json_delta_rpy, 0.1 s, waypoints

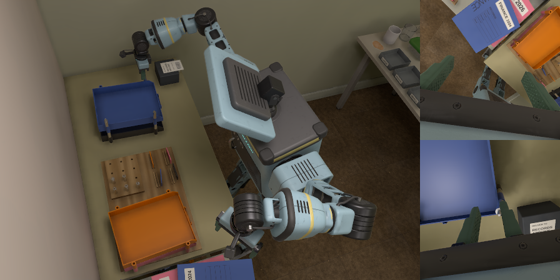R 306 -650 201, 3 1 -100, -10 -100 -1, 32. L 357 371 569, 1 0 -100, 45 -89 1, 110. Base. Camera 649 628 1611, -29 -47 -83, -91 41 8

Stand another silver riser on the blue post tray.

{"right": {"position": {"x": 41.0, "y": 69.1, "z": -6.1}, "rotation": {"roll": -0.2, "pitch": -3.1, "yaw": 3.6}}, "left": {"position": {"x": 0.3, "y": 0.8, "z": 0.3}, "rotation": {"roll": 0.0, "pitch": -0.7, "yaw": 0.0}}, "base": {"forward": -0.3, "left": -0.6, "turn_left": 0.0}}
